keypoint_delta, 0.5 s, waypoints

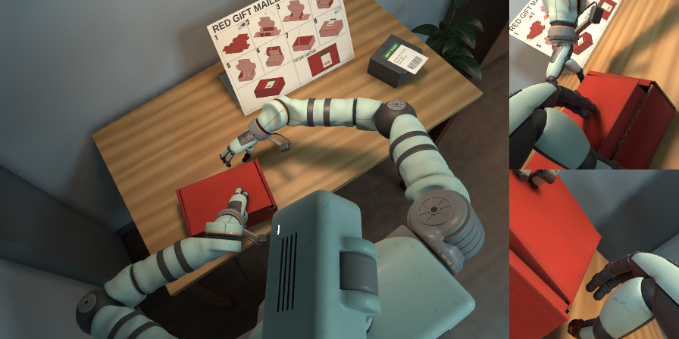R -169 973 486, -29 95 -12, -89 -31 -34, 35, tips 13 16 104, 18 64 105, 4 63 105. L -137 930 314, 3 100 8, -2 8 -100, 73, tips 13 2 105, 18 -83 105, 4 -84 105. Base. Camera 1811, -11 90 42, 99 12 0

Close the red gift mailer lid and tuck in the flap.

R550438523496501505487495507t500500500i500500500m500500500 L499501513492483456493515465t500499500i500501501m500499500 B500500500
